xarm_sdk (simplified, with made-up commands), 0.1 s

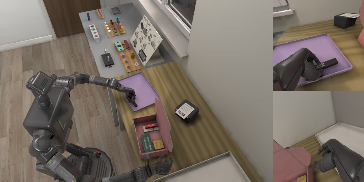R 703 -173 1084, 22 81 -55, 97 -26 0, 14, tips 15 26 124, 15 67 125, 7 43 74, -10 40 66, -22 39 59. L 447 388 908, 27 -38 -88, -82 -57 0, 6, tips 16 -31 124, 16 -60 125, 7 -44 66, -10 -40 59, -21 -40 54. Base. Camera 590 -699 2304, -6 65 -76, 100 7 -2
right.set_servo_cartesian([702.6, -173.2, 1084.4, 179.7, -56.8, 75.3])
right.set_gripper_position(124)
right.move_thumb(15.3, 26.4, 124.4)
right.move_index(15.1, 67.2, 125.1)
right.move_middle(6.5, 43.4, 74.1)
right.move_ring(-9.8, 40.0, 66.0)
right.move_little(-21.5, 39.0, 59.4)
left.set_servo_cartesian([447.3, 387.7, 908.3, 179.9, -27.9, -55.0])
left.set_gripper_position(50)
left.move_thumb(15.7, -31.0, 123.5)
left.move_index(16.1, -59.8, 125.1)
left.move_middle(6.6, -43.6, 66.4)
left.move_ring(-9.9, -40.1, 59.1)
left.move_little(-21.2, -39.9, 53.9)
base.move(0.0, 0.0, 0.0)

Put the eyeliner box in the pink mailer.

right.set_servo_cartesian([702.6, -173.0, 1084.5, 179.7, -56.8, 75.3])
right.move_thumb(14.5, 26.1, 124.1)
right.move_index(14.9, 67.6, 125.1)
right.move_middle(6.6, 43.4, 74.1)
right.move_ring(-9.8, 40.2, 65.9)
right.move_little(-21.3, 39.1, 59.5)
left.set_servo_cartesian([447.1, 387.7, 929.9, 179.9, -27.9, -55.0])
left.set_gripper_position(0)
left.move_thumb(16.4, -42.9, 120.3)
left.move_index(18.1, -47.3, 120.9)
left.move_middle(6.6, -43.6, 63.4)
left.move_ring(-9.9, -41.1, 57.1)
left.move_little(-21.2, -40.9, 51.9)
